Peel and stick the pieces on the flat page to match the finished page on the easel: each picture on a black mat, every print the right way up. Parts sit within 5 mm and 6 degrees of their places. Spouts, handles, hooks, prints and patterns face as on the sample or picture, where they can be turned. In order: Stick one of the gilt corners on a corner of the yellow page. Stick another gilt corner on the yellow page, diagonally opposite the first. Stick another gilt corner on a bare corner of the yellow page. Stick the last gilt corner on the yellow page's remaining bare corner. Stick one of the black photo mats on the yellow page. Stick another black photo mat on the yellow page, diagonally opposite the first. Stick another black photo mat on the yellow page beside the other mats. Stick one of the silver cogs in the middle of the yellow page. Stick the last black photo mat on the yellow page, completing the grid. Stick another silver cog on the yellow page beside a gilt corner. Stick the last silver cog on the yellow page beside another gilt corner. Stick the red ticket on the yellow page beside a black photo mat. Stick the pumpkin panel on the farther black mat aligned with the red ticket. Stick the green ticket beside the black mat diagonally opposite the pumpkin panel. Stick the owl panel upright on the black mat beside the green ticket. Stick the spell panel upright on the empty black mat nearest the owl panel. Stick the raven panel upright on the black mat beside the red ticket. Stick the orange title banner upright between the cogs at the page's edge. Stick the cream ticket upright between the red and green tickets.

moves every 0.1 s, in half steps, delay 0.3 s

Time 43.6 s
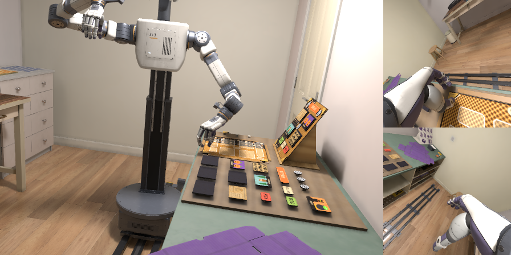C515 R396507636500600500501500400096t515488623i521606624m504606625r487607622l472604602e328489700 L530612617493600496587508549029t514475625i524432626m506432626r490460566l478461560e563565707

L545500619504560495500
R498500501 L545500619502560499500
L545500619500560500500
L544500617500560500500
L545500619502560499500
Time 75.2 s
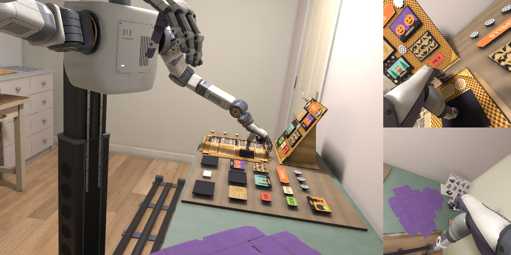C515 R494507421500600500583500444096t515488623i521606624m504606625r487607622l472604602e403489402 L593618621506600499401506513076t514499624i524409625m506409625r490459566l478461559e494541652

L483468470500500503500i500498500
L469464453501500504500t500501500
L460466435502500506500
L450476417502500506500e481522492
L443486405499500506500t499501500e482530486
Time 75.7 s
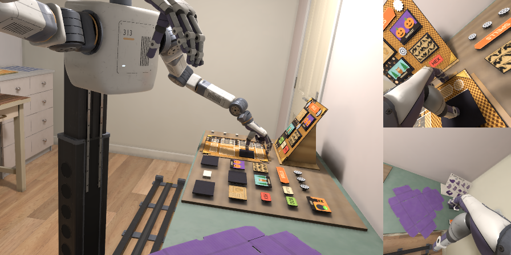C515 R494507421500600500583500444096t515488623i521606624m504606625r487607622l472604602e403489402 L590615618505600499401505513078t516499625i524407625m506407625r490459566l478461559e492541653

L437496400e483538480
L436500396500500503500e484546472
L435500394e485550466
L435500394e487554460
L435500394e487556457
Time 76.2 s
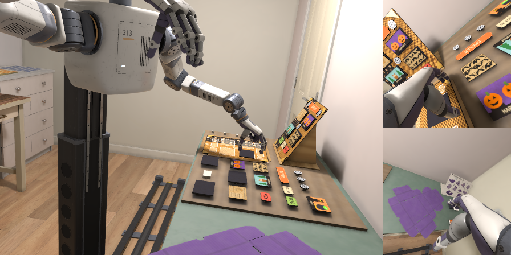C515 R494507421500600500583500444096t515488623i521606624m504606625r487607622l472604602e403489402 L578610598501600500401501513079t515501625i524406625m506407625r490459566l478461559e487547650

L433500392e490558450
L433500392
L433500395
L433500395
L435500394
